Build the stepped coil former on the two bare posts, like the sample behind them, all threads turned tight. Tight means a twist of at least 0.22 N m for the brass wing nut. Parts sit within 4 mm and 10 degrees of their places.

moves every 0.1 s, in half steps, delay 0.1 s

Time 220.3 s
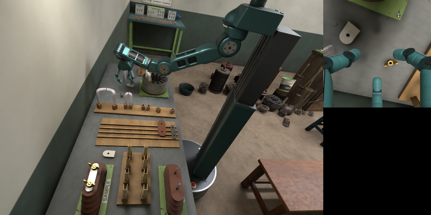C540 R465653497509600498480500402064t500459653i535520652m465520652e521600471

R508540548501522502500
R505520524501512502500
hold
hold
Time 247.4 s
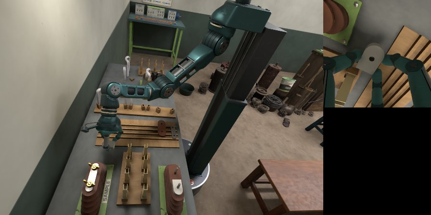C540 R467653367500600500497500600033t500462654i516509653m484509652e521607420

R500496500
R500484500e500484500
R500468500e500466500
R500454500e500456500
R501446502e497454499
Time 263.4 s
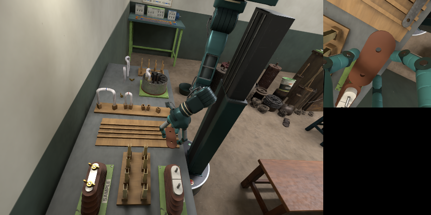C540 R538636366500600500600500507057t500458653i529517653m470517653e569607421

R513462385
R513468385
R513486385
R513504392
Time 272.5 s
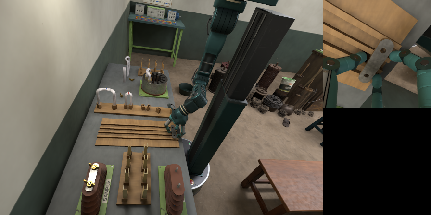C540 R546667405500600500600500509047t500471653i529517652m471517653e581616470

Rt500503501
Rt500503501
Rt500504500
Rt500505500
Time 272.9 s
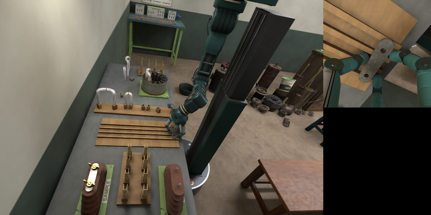C540 R546667405500600500600500509044t500475654i529517652m471517653e581616470

Rt500506499
Rt500506499
Rt500506499
Rt500506499
Rt500507498i499499500
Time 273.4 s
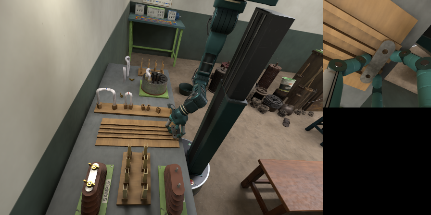C540 R546667405500600500600500509042t500480655i529517653m471517653e581616470

Rt500509497i498499500
Rt500510496i497498500m502499499
R500496500t500511496
R500476496t500511495i496498499
R499450486
R496434458
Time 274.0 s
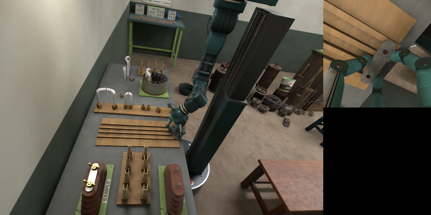C540 R547664405500600500600500509041t500481654i529517653m471517652e580616468

R494428429
R493434410500502500500
R491442402
R490450399
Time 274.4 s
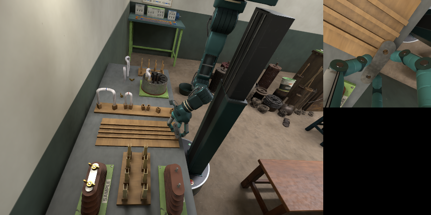C540 R545650389500600500600500508041t500481654i529517653m471517652e575616448

R492452398498500501500
R492454398
R491454396
R491456396
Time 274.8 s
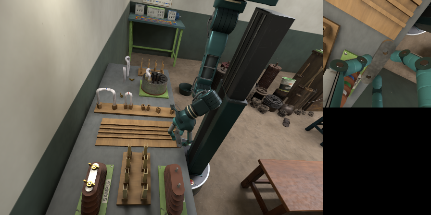C540 R544640367499600500600501508041t500481654i529517653m471517652e572609424

R491458396499502503500
R491460396
R491464396
R490480394
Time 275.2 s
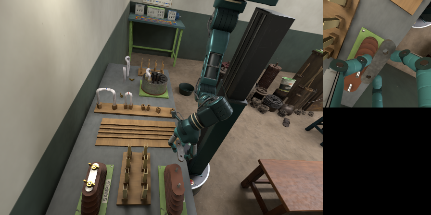C540 R542631344498600500600502507041t500481654i529517653m471517652e569596404

R492500398
R494522429
R497534465
R500526489
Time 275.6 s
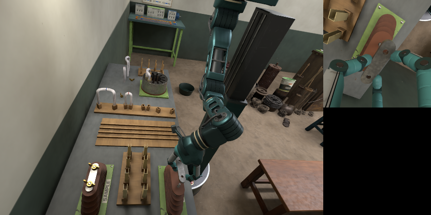C540 R540632326498600500600502507041t500481654i529517653m471517652e568584392

hold
hold
R499500503498500501500
hold
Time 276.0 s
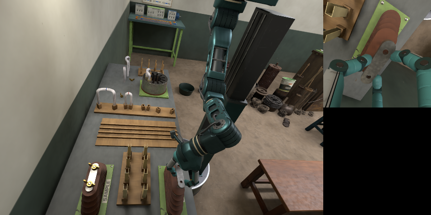C540 R540634326498600499600502507041t500481654i529517653m471517652e568585392

hold
R500504500502500499500
R500510500504500499500
R500512500
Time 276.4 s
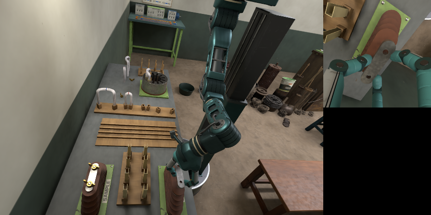C540 R540635326498600500600502507041t500481654i529517653m471517652e568584392

R500510500
R500508500
R500506500
hold
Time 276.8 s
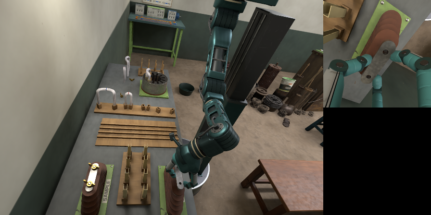C540 R540638325499600501600501507041t500481654i529517653m471517652e568584392

hold
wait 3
R501498502
hold
hold
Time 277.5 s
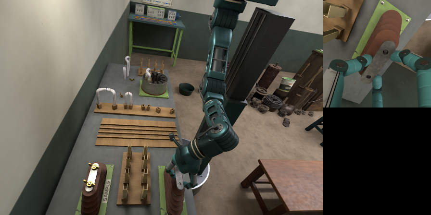C540 R540638326499600501600501507041t500481654i529517653m471517652e568584392

hold
R501504502
R501510502
R500512500
R500510500
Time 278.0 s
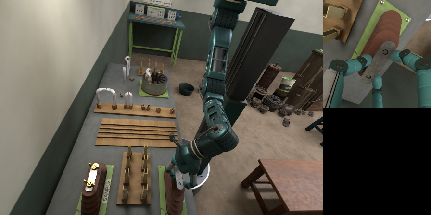C540 R540639326499600501600501507041t500481654i529517653m471517652e568584392

R500506500
hold
hold
hold
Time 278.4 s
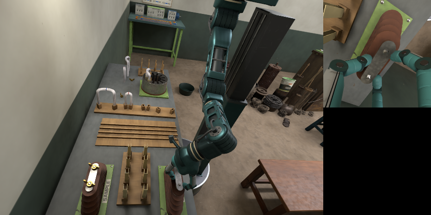C540 R540641326499600501600501507041t500481654i529517653m471517652e568584392

Rt500497499i504502500m496502500
hold
Rt500497499
Rt500497499i503502500m497502500
Rt500496499i501501500m499501500
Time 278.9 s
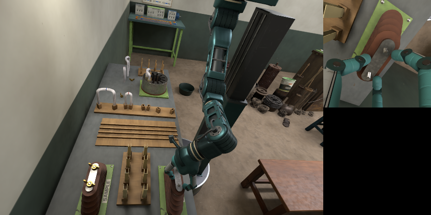C540 R540641326499600501600501507049t500478653i533519653m467519652e568584392

Rt500495500
hold
hold
hold
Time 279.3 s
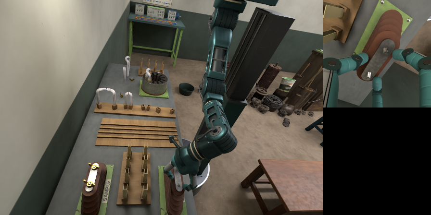C540 R540641326499600501600501507054t500472653i534519653m466520652e568584392

R494480507497506499500t500505500i494497500m505497500
R482462516495514498500i489494500m510494500
R457466538484532498500t500505500i489493500m510494500
R434480563474552495500t500504500i489493499m511494500
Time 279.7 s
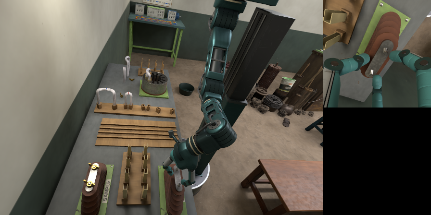C540 R536635329499600495600500495038t500477653i525514653m474515653e566588395

R422488576470562495500i494497499m506497500
R422488576470562495500i495497500m505497500
R426490574470560495500t500502499i498499499m502499499
R428490574468560495500t500505498i494496497m506496497
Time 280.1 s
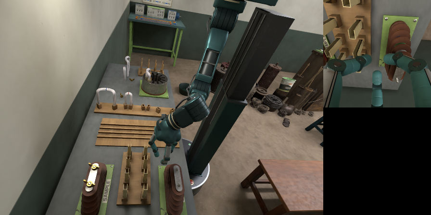C540 R519632344496596472587489452025t500480652i518510653m481511652e559599410

R431492575469560497500t500499500i499500500m502499500
R431492577468562495500t500498501
R436492577468560495500
R438492576467560498500
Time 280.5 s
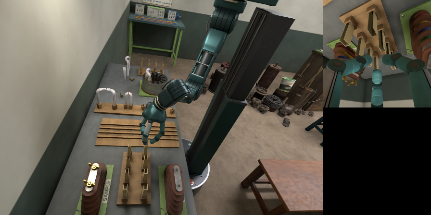C540 R504630360483587454558471424023t500480653i517510652m482510652e556606423

R442494577467560498500
R444494576466560496500
R447494577466560496500
R448494576465560499500
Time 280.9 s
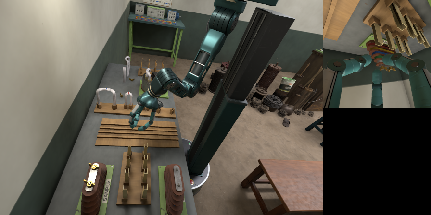C540 R491628376462575446520449416023t500480653i517510652m482510652e556610435

R451494577465560499500
R453494577465560499500
R457492577465560499500
R462494577465560499500
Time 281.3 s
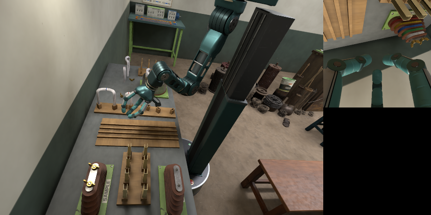C540 R481627393439561450484429432023t500480653i517510652m482510652e558613444

R464494577465560499500
R466492576466558501500
R470492576466558501500
R472492576463560499500
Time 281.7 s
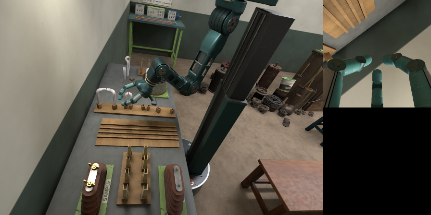C540 R473625410420550466461415465023t500480653i517510652m482510652e562615450

R474494577463560499500
R476494576464560501500
R481494576464560501500
R483492576464560501500
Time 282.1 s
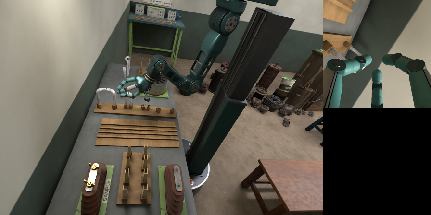C540 R467623427411545492455411508023t500480653i517510652m482510652e564615453

R485494577462558502500
R487494576462558502500
R492494576462560502500
R492494576464558501500
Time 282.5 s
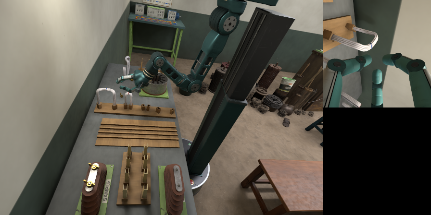C540 R464622444413545518469419550023t500480653i517510652m482510652e564615455

R494498578462558502500
R495498575462558502500
R498498576463560504500
R499498578463558504500
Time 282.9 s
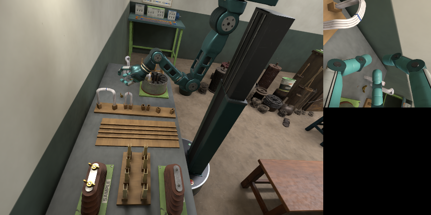C540 R463621461425552540498438578023t500480653i517510652m482510652e562615457

R501500579463558504500
R503500578463558504500
R503502578463558504500
R503504578464558506500
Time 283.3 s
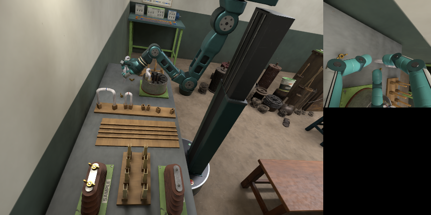C540 R464622479444564552535462585023t500480653i517510652m482510652e558614460

R505506578464558506500
R506506580462560507500
R506510580462558507500
R506512580464558508500
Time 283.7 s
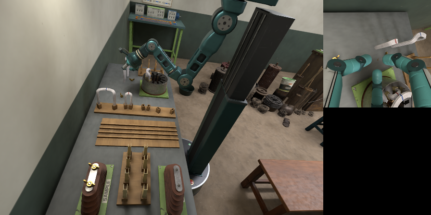C540 R466624496464577552571486569023t500480653i517510652m482510652e553613464

R507514579464558508500
R507516579464558508500
R506518580464558508500
R504520576467554509500
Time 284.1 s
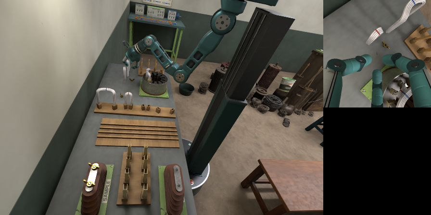C540 R468628513480589541594505533023t500480653i517510652m482510652e548610472

R501512547479534506500
R501504514
hold
hold
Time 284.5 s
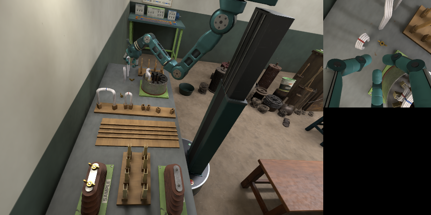C540 R468630519484592535598510518023t500480653i517510652m482510652e546609475

hold
hold
R499514535486524503500
R500526565471550507500
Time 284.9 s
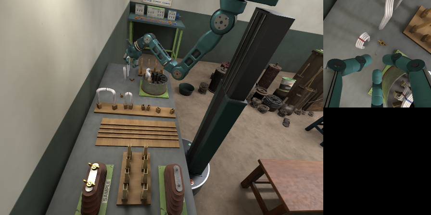C540 R468631521485593533599511512023t500480653i517510652m482510652e546608476

R499532574465560510500
R499538563468554511500
R499548541479534506500
R500558522
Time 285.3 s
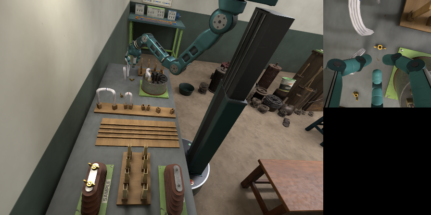C540 R468639534489598516595515472023t500480653i517510652m482510652e542605483

R498564507
R501570502
R500562500
R500548500
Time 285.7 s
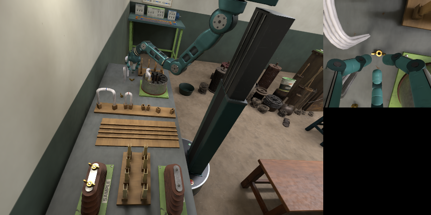C540 R468653535489598516595515472023t500480653i517510652m482510652e544606482

R500528500
hold
hold
hold
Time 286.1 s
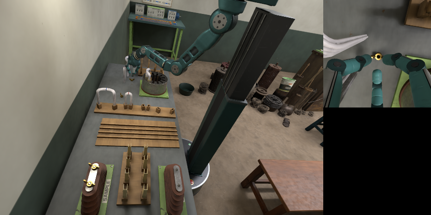C540 R468657535489598516595515472023t500480653i517510652m482510652e544606482

Rm497502500
hold
Rm497502500
Rm497501500
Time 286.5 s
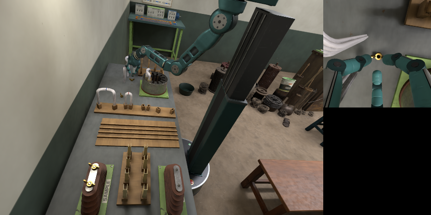C540 R468657535489598516595515472026t500480653i517510652m479512652e544606482

hold
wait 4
R500528500500502500500
R499554503
R500554500
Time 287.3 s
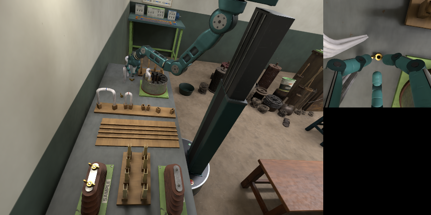C540 R468661535489598516595515471027t500480653i517510652m478513652e544606482

R500536500
R500526500
R500518500
R500510500
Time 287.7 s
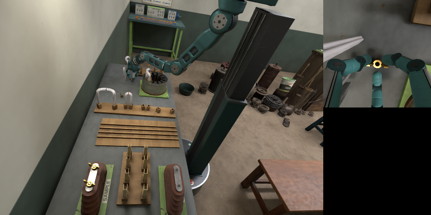C540 R467668535489598516595515471027t500480653i517510652m478513652e544606483

hold
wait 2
Rm503499501
hold
hold
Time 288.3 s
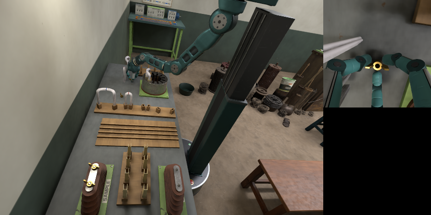C540 R467669535489598516595515471026t500480653i517510652m479512653e544606483

Rm503499501
hold
Rm503499500
Rm503499500
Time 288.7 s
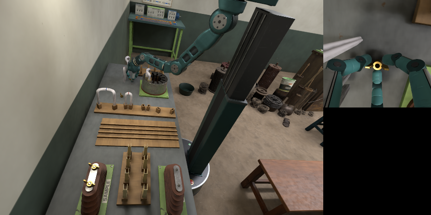C540 R467669535489598516595515471024t500480653i517510652m481511654e544606483

hold
Rm503499500
hold
Rm503499500
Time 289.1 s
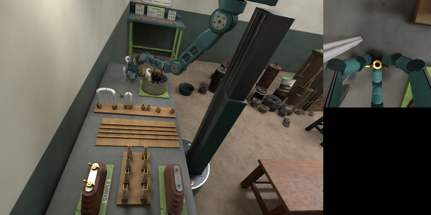C540 R467669535489598516595515471022t500480653i517510652m484509654e544606483

Rm503498500
Rm504498499
Rt500501500m505497499
Rm505497498
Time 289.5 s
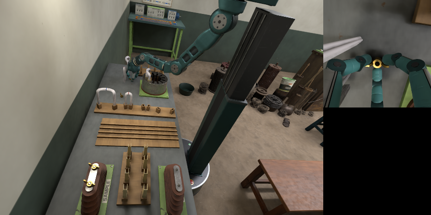C540 R467669535489598516595515471021t500480653i517510652m486508654e544606483

Rt500502499i499500500
hold
hold
Rt500502499i498499500
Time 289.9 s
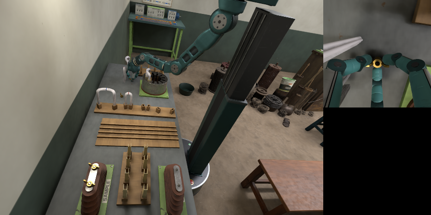C540 R467669535489598516595515471020t500480652i518510653m487508654e544606483

hold
hold
hold
R500470500
